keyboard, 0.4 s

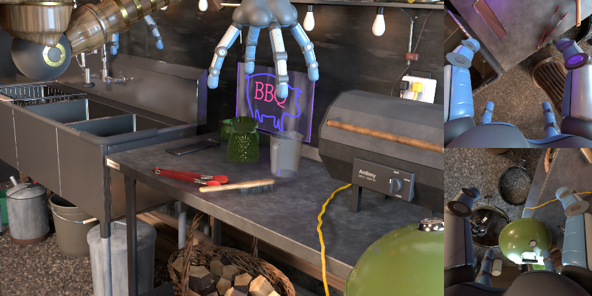R 93 172 1090, 4 100 7, 97 -6 24, 195, tips 0 -110 179, 109 0 179, 0 109 179, -109 0 179. L -298 195 1885, 12 99 2, 80 -9 -59, 195, tips 0 110 179, 110 0 179, 0 -110 179, -110 0 179. Camera 637, 1 29 96, 100 -3 0

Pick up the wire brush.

R> d2 f1 w16 q2 l1 x14 thumb 0 12 0 index -11 0 0 middle 0 -11 0 ring 11 0 0 L> d9 f8 s7 x15 thumb 0 -12 0 index -12 0 0 middle 0 12 0 ring 12 0 0
